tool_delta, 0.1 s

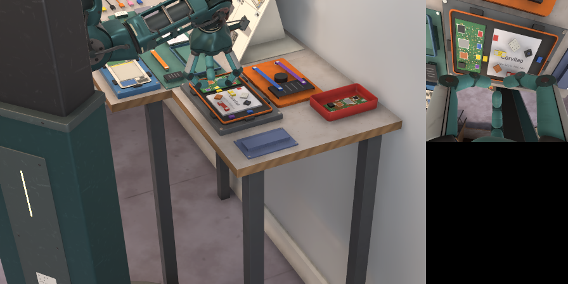R -31 775 1378, 0 100 1, 10 1 -99, 24, tips 0 -20 137, 18 10 137, -17 10 137. Base. Camera 836, -2 56 83, 100 4 0

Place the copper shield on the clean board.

R502499503500500500500t500500500i500500500m500500500 B500500500
